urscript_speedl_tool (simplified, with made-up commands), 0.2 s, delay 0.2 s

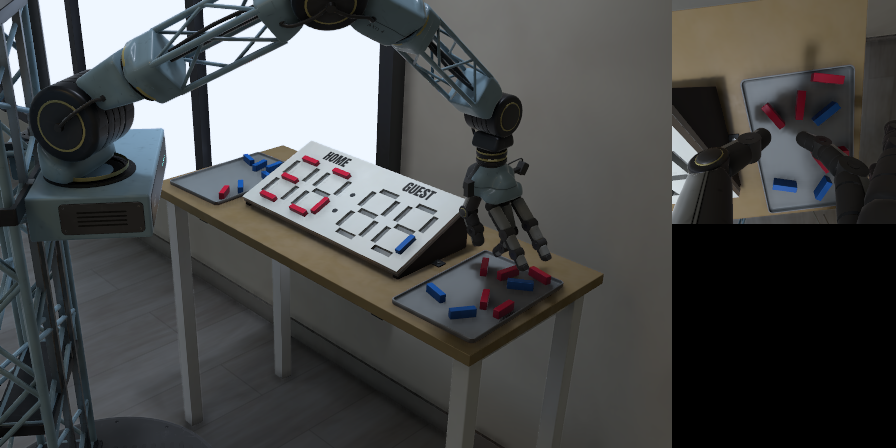R 318 738 1481, 6 100 3, 55 -1 -83, 33, tips 0 -30 176, 30 125 157, 0 27 178, -30 124 157. Base. Camera 822, 0 43 90, 100 -1 0

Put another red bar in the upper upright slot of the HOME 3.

speedl(in_tool([0.036, 0.031, 0.051, 0.00, -0.04, 0.02]), a=5)
rq_move(200)
set_thumb([0.000, 0.000, 0.000])
set_index([0.000, 0.000, 0.000])
set_middle([0.000, 0.000, 0.000])
set_ring([0.000, 0.000, 0.000])
set_base([0.000, 0.000, 0.00])
